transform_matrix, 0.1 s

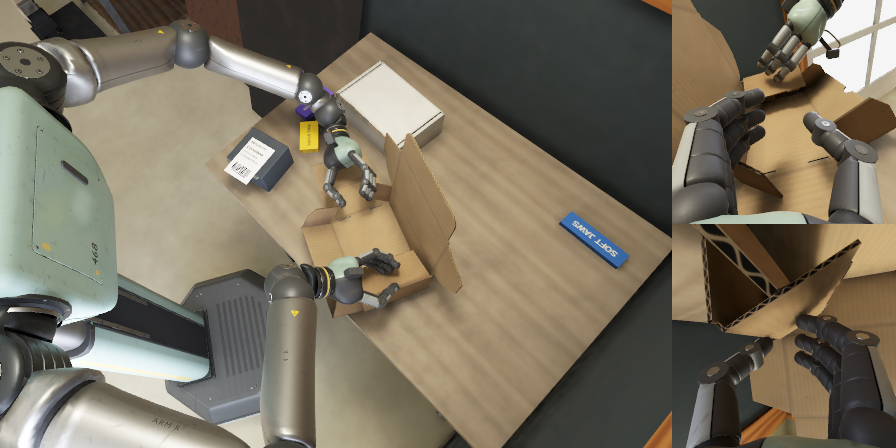R 574 -134 100, 83 -1 -56, 4 100 3, 22, tips 0 -21 144, 23 21 144, 0 19 146, -23 18 146. L 554 75 94, -2 -100 -7, -95 5 -31, 40, tips 0 30 145, 23 -28 147, 0 -28 147, -23 -28 147. Base. Camera 496 -374 967, 0 41 -91, 96 -25 -11
right matrix: -0.560 0.036 0.828 0.574 0.047 0.999 -0.012 -0.134 -0.827 0.032 -0.561 0.100; gripper: 0.022; thumb: 0.000 -0.021 0.144; index: 0.023 0.021 0.144; middle: 0.000 0.019 0.146; ring: -0.023 0.018 0.146
left matrix: -0.317 -0.948 -0.024 0.554 -0.063 0.046 -0.997 0.075 0.946 -0.315 -0.075 0.094; gripper: 0.040; thumb: 0.000 0.030 0.145; index: 0.023 -0.028 0.147; middle: 0.000 -0.028 0.147; ring: -0.023 -0.028 0.147
base: 0.000 0.000 0.000

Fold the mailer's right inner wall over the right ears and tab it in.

right matrix: -0.570 0.034 0.821 0.574 0.020 0.999 -0.027 -0.139 -0.822 0.001 -0.570 0.086; gripper: 0.002; thumb: 0.000 -0.003 0.137; index: 0.023 0.013 0.144; middle: 0.000 0.011 0.143; ring: -0.023 0.010 0.143
left matrix: -0.311 -0.950 -0.023 0.555 -0.063 0.045 -0.997 0.075 0.948 -0.309 -0.074 0.092; gripper: 0.041; ring: -0.023 -0.026 0.146
